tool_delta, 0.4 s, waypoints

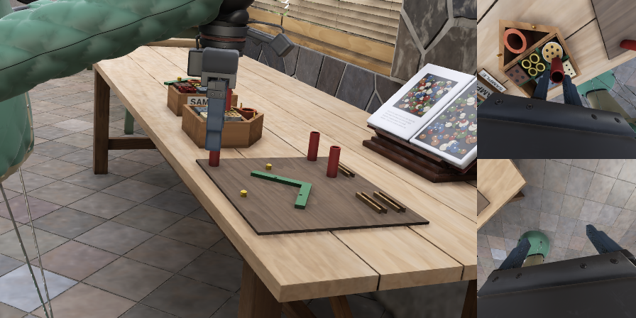R -12 234 868, 0 100 0, -1 0 -100, 110. L -7 341 1819, 1 100 -1, -44 0 -90, 26. Camera 1310, 3 30 95, 100 -9 0

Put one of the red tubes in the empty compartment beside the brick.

R501499500500500500500 L396436504500499500494
